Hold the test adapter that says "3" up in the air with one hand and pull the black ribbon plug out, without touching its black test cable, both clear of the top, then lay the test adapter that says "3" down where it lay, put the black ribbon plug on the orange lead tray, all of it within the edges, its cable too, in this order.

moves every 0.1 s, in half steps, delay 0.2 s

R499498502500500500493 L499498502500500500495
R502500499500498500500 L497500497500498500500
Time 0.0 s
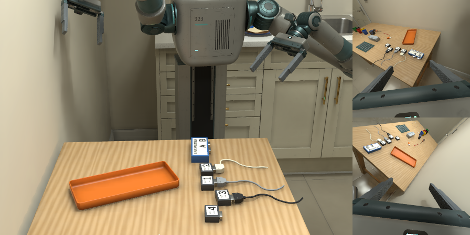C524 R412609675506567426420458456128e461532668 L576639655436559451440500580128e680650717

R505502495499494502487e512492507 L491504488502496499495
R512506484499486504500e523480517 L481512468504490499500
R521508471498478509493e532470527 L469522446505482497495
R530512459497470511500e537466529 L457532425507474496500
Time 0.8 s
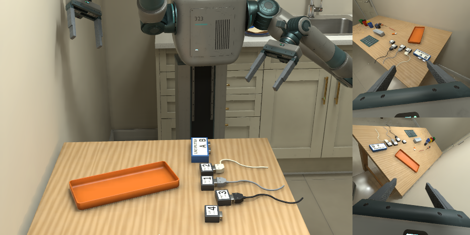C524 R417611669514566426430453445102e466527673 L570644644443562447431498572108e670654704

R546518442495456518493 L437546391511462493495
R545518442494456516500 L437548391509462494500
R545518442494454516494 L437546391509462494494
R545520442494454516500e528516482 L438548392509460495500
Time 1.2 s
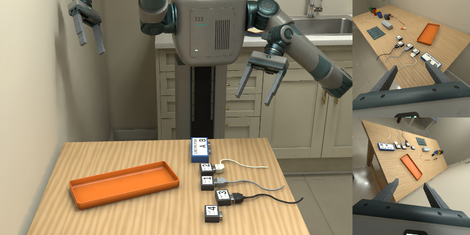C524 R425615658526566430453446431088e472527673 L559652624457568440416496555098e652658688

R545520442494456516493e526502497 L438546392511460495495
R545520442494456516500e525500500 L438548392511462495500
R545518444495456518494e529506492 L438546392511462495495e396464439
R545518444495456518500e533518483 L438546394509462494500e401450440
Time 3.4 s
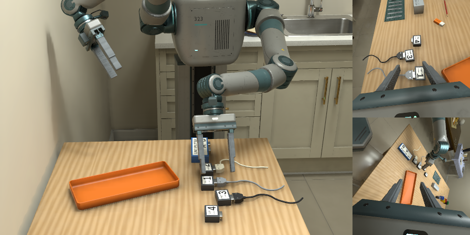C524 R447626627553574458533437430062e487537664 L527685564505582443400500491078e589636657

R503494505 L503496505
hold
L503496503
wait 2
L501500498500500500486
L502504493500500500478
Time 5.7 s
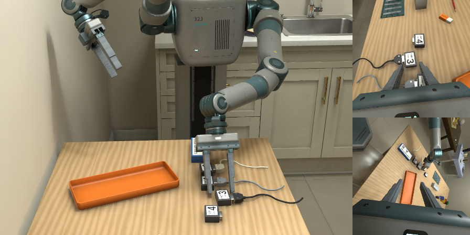C524 R447626628553574458533437430062e488537664 L529697555505582443400500491056e582638658

L501496504500500500490
L501496504500500500490
L503496503500500500490
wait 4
R506500498499496502500 L501490502
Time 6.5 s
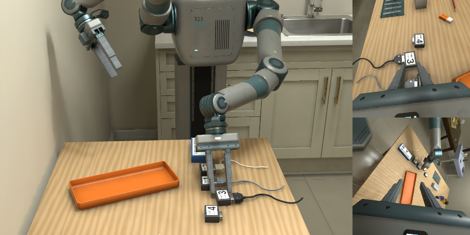C524 R447626628553574458533437430062e488537664 L529697555505582443400500491039e581638658

R510502491499490504500 L501480502
R518506481498482507500 L501460502
R525510468496474509500 L501440504
R532516458495466514500 L500422506499502498500
R536518451496460516500 L494412510499506496500
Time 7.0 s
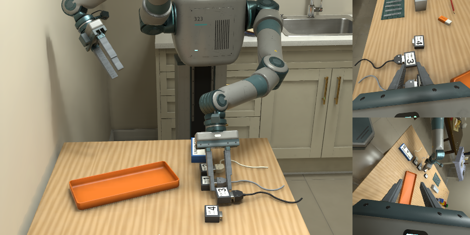C524 R449626625553575461539437432062e488538664 L529694555505582443400500491039e582637658

R540520448496458516500 L488416518498514492500
R541520445496456516500 L482430524499522488500e516460491
R541520445494456516500 L473448530498530484500e515472494
R541520443495456518500 L466462536497536480500
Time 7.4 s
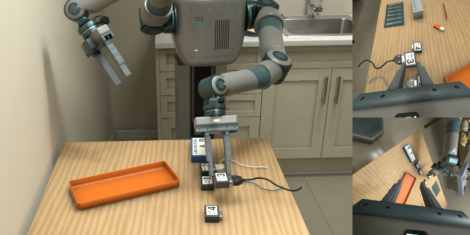C524 R454630617554579471557440444062e492542661 L527681556505581442400503495039e584631656

R539520444495456518500 L459472540496540478500
R539520444495456518500 L460478542498542478500
R539522444494456516500 L460480542498542478500
R539520444494456516500 L460480542498542478500
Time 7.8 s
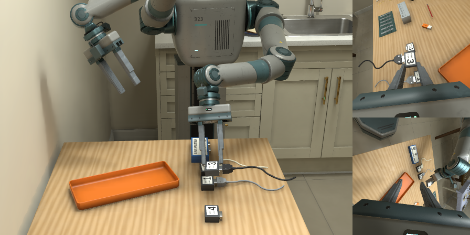C524 R460633609553583481572444459062e496548657 L522675561502580440401512512039e587627655

R538520442494456516500e511540478 L458480543498542478500
R538520442494454516500e509542479 L458480543496542476500
R539520444494454516500e507542479 L458480543496542476500
R536520443494456516500e507546479 L458480543496542478500
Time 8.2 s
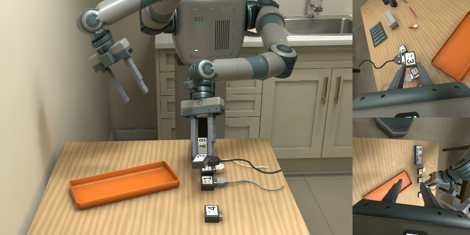C524 R466637599548588493586452483062e499554654 L515672568498579439410526536039e588625655

R536520443493456519500e504546478 L458478543498542478500
R534520443493456519500 L458478543498542478500
R533518447494460516500 L458480543498542478500
R529516453495464514500 L458480544498544478500
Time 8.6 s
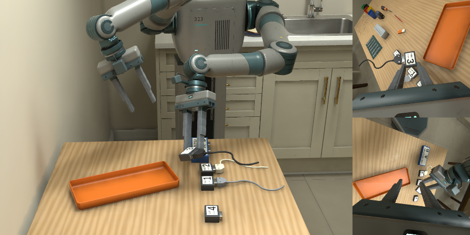C524 R471640590541591501591459504062e501561651 L509670573494579438423536553039e588622654

R523512463496472509500 L458480543496542478500
R516508475496480507500 L458480544496542476500
L458480543496542476500
L458478544498542476500
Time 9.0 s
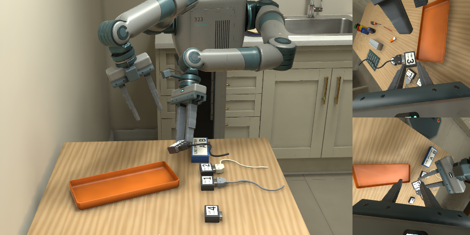C524 R476643582533594507591467524062e501567649 L502667580490579439443545568039e587618654

R504498501 L458480544498542478500
L460480544498542478500
L463482539497540480500
L468484536497534482500
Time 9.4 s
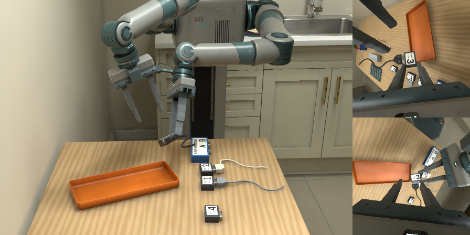C524 R477644580531595507591469529062e501568648 L494664587486579441469553579039e585614654

L474486528498526486500
L481488522499518490500
L489492513498512494500
hold
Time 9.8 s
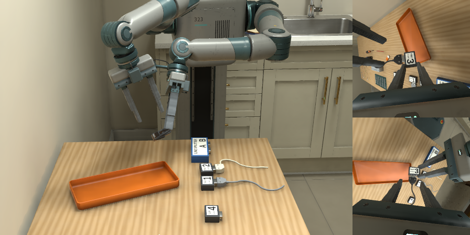C524 R477644580531595507591469529062e501568648 L489662592483580443490556582039e582610654

hold
hold
hold
R503504503
R505510503500500500496
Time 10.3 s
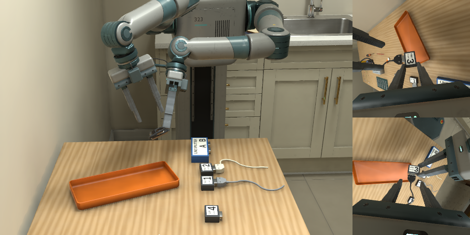C524 R477644580531595507591469529062e501568648 L487662593483580443494557582039e581609654

R511524503
R516534504500500500495 L503498503
R521544507
R521548507e511526493
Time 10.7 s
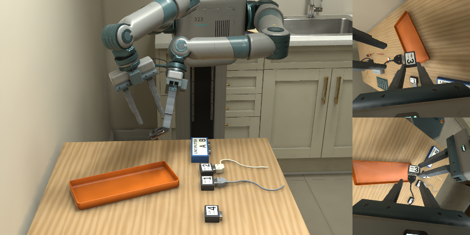C524 R478646580531595507591468528054e502569648 L487662593482580443494557582039e581609654

R521548507e511526493
R516544506e507524494
R514532505
R509520504
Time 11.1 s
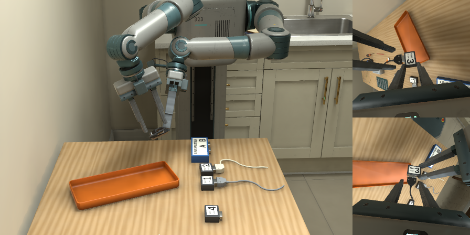C524 R481654581531595507590468529054e504572647 L488662593482580443494557582039e582609654

R507510504
hold
hold
hold
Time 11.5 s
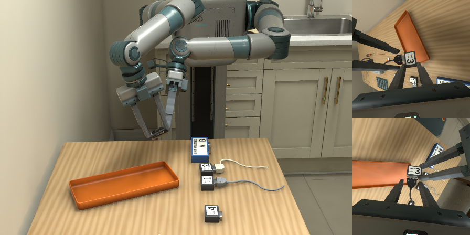C524 R482658581531595507591468528054e506574647 L488662593482580443494557582039e582609654

R501498504500500500460
R501498504500500500460
R501498504500500500460
R501498502500500500490
R501496502500500500490
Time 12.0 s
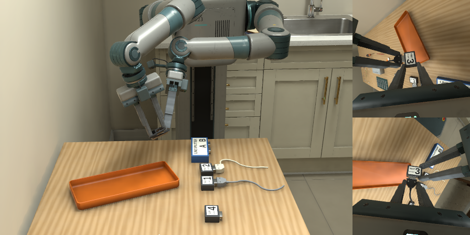C524 R482658581531595507590468528034e506575647 L488662593482580443494557582039e582609654

R501496502500500500490
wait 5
R502496499
R503492495
R502490493
R503486487
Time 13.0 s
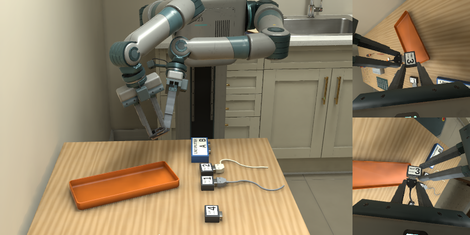C524 R482658581531595507590468528034e506575647 L488662593482580443494557582039e582609654

R502484483
R502478477
R502474470
R503470464
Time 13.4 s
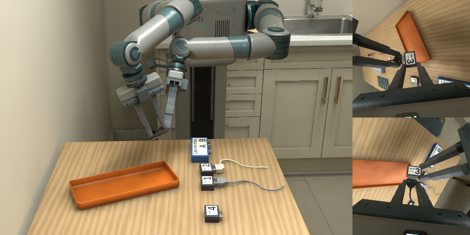C524 R482657580531595509590468528034e504575646 L488661592483579442493558581039e582609654

R502468462
R503476474
R504484482
R504488491
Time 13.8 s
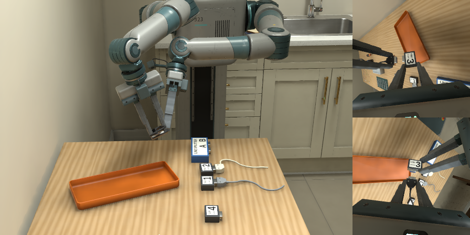C524 R482654574531595507590468528034e501576645 L488662593482580443494557582039e582609654

hold
hold
hold
hold
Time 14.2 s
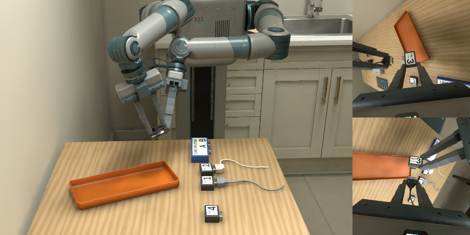C524 R483652572531595507591468528034e498577644 L488662593482580443494557582039e582609654

R499500502499496502500 L504498499501496502500
R492504502499492504500 L509500495502492506500
R484508500498482509500 L519506487501484510500
R475512499499476511500 L527510478502474514500
R468518498498468515500 L535514470503466518500
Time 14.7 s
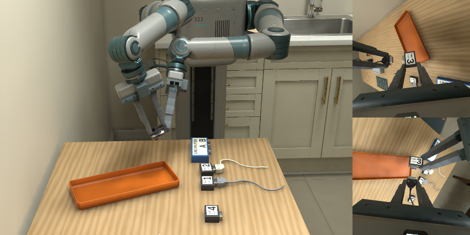C524 R482652572530595507590469530034e498577644 L488662593483580443492556582039e582609654

R462522496498462517500 L540516464501460520500
R457522495499458519500e470534487 L545518461502458522500
R455522495499456521500 L547518460502456524500
R453522496497456521500 L549520460502456524500
